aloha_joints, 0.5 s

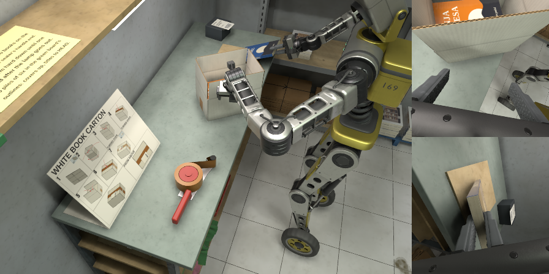R joints 14 77 -57 118 -26 -36 12, 450 -333 104, 88 6 -47, 47 3 88, 16. L joints 71 64 -76 112 93 -62 -25, 440 190 199, 18 -46 -87, -93 -37 0, 101. Torso joints 475. Base. Camera 76 1118 1082, 31 -59 -75, -88 -47 0
[1.236, 1.123, -1.334, 1.950, 1.628, -1.082, -0.439, 0.92, 0.252, 1.343, -1.002, 2.053, -0.459, -0.633, 0.204, 0.14, 0.475, 0.000, 0.000, 0.000]

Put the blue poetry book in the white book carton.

[1.236, 1.125, -1.334, 1.955, 1.626, -1.081, -0.436, 0.92, 0.684, 1.148, -0.985, 2.109, 0.125, -1.092, -0.232, 0.00, 0.476, 0.000, 0.000, 0.000]
